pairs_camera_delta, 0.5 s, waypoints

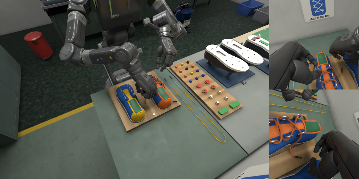R 50 30 627, -9 74 67, 90 34 -26, 5, tips 17 32 106, 18 62 108, 6 43 74, -10 40 66, -22 39 60. L 120 -103 626, -27 87 42, -54 -50 68, 4, tips 15 -33 125, 15 -60 126, 7 -44 75, -10 -41 66, -21 -39 60. Base. Camera 604, -4 -60 -80

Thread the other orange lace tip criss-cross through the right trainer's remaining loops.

R: position x=+2 y=+39 z=+52 grip=+1 thumb thumb_x=+0 thumb_y=+0 thumb_z=+0 index index_x=+0 index_y=+0 index_z=+0 middle middle_x=+0 middle_y=+0 middle_z=+0 ring ring_x=+0 ring_y=+0 ring_z=+0 little little_x=+0 little_y=+0 little_z=+0 | L: position x=+0 y=+0 z=+0 grip=+1 thumb thumb_x=+0 thumb_y=-1 thumb_z=+0 index index_x=+0 index_y=+0 index_z=+0 ring ring_x=+0 ring_y=+0 ring_z=+0 little little_x=+0 little_y=+0 little_z=+0
